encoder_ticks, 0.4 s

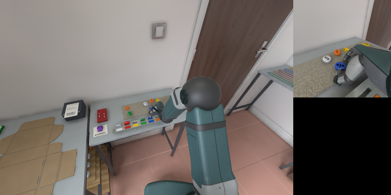R joints -18 36 122 -33 58, 605 217 10, 29 63 -72, 91 -42 0, 24, tips 16 20 107, 17 73 107, 7 44 67. Torso joints 507. Base. Head 7 44. Camera 22 183 683, 71 9 -69, 12 -99 0
1842,2454,3438,1675,2710,24,16,20,107,17,73,107,7,44,67,507,0,0,2048,2129,2548

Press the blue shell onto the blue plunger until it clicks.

1834,2410,3326,1993,2343,28,16,17,106,16,78,107,7,43,74,507,0,0,2048,2130,2548
